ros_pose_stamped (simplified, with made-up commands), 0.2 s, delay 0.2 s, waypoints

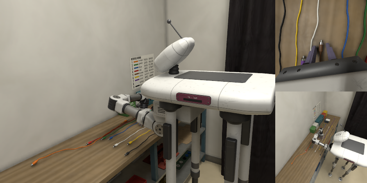R 587 -252 20, -13 40 -91, 95 31 0, 32. Base. Camera -291 876 668, 60 -75 -26, -79 -61 -7
pose: {position: {x: 0.5869, y: -0.2520, z: 0.0205}, orientation: {x: -0.575, y: -0.789, z: -0.126, w: 0.175}}
gripper: {position: 0.0320}
base: {forward: 0.0000, left: 0.0000, turn_left: 0.000}

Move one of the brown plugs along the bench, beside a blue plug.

pose: {position: {x: 0.5871, y: -0.2525, z: 0.0156}, orientation: {x: -0.576, y: -0.789, z: -0.126, w: 0.174}}
gripper: {position: 0.0000}
base: {forward: 0.0000, left: 0.0003, turn_left: 0.000}
